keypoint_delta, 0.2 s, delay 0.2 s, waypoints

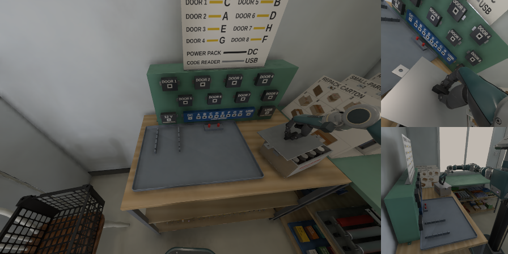R 444 417 384, -2 100 6, -32 -6 94, 7, tips 15 35 124, 24 56 126, 7 57 125, -10 42 56, -22 42 51. Base. Camera 581, 0 69 73, 100 0 0

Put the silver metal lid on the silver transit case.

R575500511499499506502500493t505523491i497488495m498491495r500501500l500500500 B499500500
